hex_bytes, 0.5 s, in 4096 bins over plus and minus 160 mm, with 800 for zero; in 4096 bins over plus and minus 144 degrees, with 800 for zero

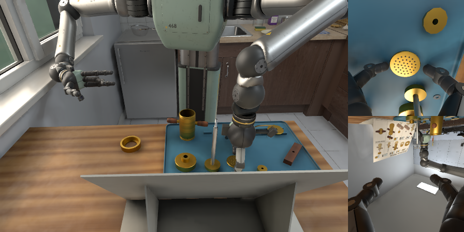R -313 339 714, 76 0 -65, 65 0 76, 86, tips 0 -53 145, 23 102 129, 0 51 146, -23 102 129. L 175 494 490, -1 100 0, -15 0 -99, 57, tips 0 38 134, 23 -103 129, 0 -36 136, -23 -103 129. Base. Camera 505, -2 55 84, 100 3 0

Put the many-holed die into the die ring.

8017FF80580080080050C8008008008008008008008008008008008008038017F6800800800A888007F27F580080080080083F7EC800800800800800800
